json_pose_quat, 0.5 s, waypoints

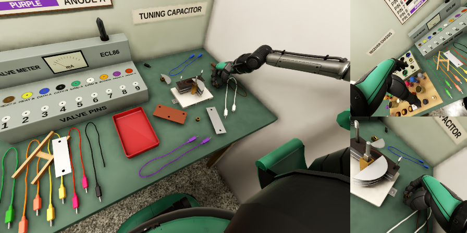R 480 -465 816, 0 1 -100, 100 -1 0, 7, tips 15 36 125, 24 57 126, 7 58 125, -10 41 59, -21 41 53. L 320 378 1071, 0 0 -100, -100 0 0, 96, tips 15 12 123, 21 -106 124, 4 -106 125, -13 -107 122, -28 -104 102. Base. Head -28 47. Camera 134 -37 1259, 49 -32 -81, -46 -89 7
{"right": {"position": [0.480, -0.465, 0.816], "rotation": [0.003, -0.709, -0.705, -0.002], "gripper": 0.007, "thumb": [0.015, 0.036, 0.125], "index": [0.024, 0.057, 0.126], "middle": [0.007, 0.058, 0.125], "ring": [-0.010, 0.041, 0.059], "little": [-0.021, 0.041, 0.053]}, "left": {"position": [0.320, 0.378, 1.071], "rotation": [0.000, 0.708, -0.707, 0.000], "gripper": 0.096, "thumb": [0.015, 0.012, 0.123], "index": [0.021, -0.106, 0.124], "middle": [0.004, -0.106, 0.125], "ring": [-0.013, -0.107, 0.122], "little": [-0.028, -0.104, 0.102]}, "base": [0.000, 0.000, 0.000], "head": [-0.481, 0.820]}

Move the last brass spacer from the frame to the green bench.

{"right": {"position": [0.480, -0.466, 0.816], "gripper": 0.015, "thumb": [0.015, 0.031, 0.125], "index": [0.024, 0.060, 0.126], "middle": [0.007, 0.061, 0.126]}}
